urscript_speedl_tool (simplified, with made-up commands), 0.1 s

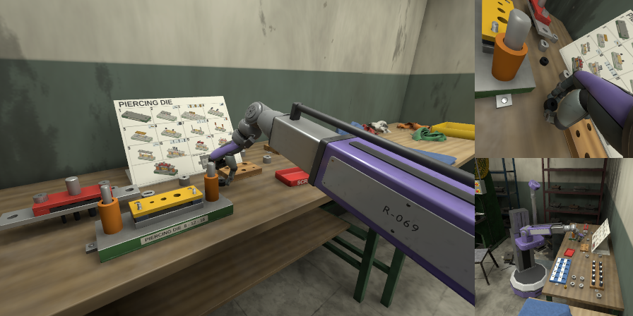R -50 292 627, 0 100 0, -98 0 20, 21, tips 15 29 122, 24 64 123, 6 64 123, -8 29 64, -17 31 57. Base. Camera 323, 0 33 95, 100 0 0

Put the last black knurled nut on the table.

speedl(in_tool([0.006, -0.004, 0.048, 0.00, 0.00, 0.00]), a=5)
rq_move(239)
set_thumb([0.000, -0.010, 0.000])
set_index([0.000, 0.000, 0.000])
set_middle([0.000, 0.000, 0.000])
set_ring([0.000, 0.000, 0.000])
set_little([0.000, 0.000, 0.000])
set_base([0.000, 0.000, 0.00])
